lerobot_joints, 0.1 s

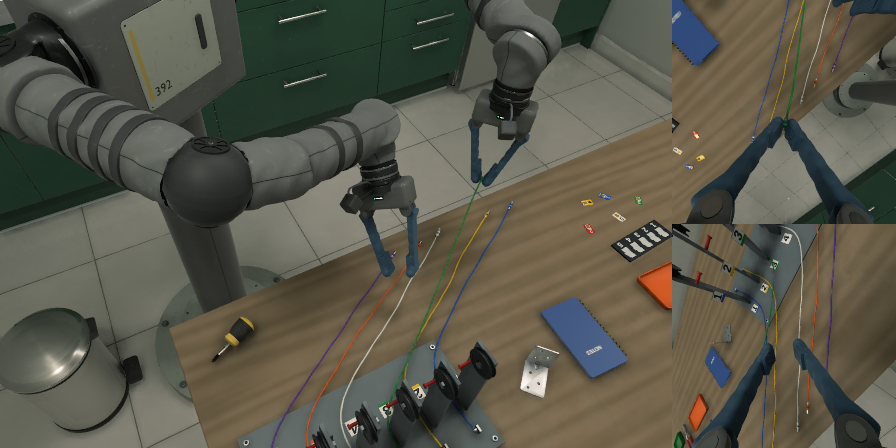R joints 94 4 -112 94 -151 107 143, 564 -1 102, 48 -30 -82, -87 -22 -43, 30. L joints 98 41 -104 84 -105 91 -68, 609 229 166, 3 -14 -99, -99 -15 -1, 4. Camera 735 -478 827, -34 53 -78, 83 55 1
{"right_j1.pos": 93.7, "right_j2.pos": 3.7, "right_j3.pos": -111.6, "right_j4.pos": 94.0, "right_j5.pos": -151.0, "right_j6.pos": 107.0, "right_j7.pos": 142.5, "right_grip.pos": 24, "left_j1.pos": 98.3, "left_j2.pos": 41.1, "left_j3.pos": -103.7, "left_j4.pos": 83.6, "left_j5.pos": -104.6, "left_j6.pos": 90.8, "left_j7.pos": -68.0, "left_grip.pos": 3}

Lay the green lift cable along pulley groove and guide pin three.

{"right_j1.pos": 90.8, "right_j2.pos": -2.9, "right_j3.pos": -110.2, "right_j4.pos": 75.5, "right_j5.pos": -146.3, "right_j6.pos": 105.6, "right_j7.pos": 135.3, "right_grip.pos": 24, "left_j1.pos": 98.3, "left_j2.pos": 41.1, "left_j3.pos": -103.7, "left_j4.pos": 83.7, "left_j5.pos": -104.6, "left_j6.pos": 90.8, "left_j7.pos": -67.9, "left_grip.pos": 0}
